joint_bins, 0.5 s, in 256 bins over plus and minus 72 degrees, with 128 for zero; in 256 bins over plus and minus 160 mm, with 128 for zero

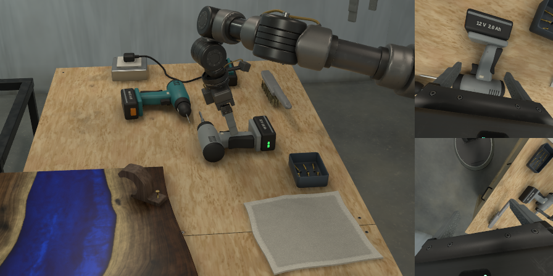R joints 156 -6 -116 97 -41 60 -155, 383 47 341, 0 0 -100, 0 100 0, 110. L joints 108 38 -121 68 -82 36 166, 565 391 85, -18 -21 -96, -77 64 0, 97. Torso joints 777. Camera -240 1454 851, 54 -66 -52, -77 -64 0

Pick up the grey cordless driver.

128 128 128 128 128 128 128 255 119 130 126 131 142 123 133 213 127
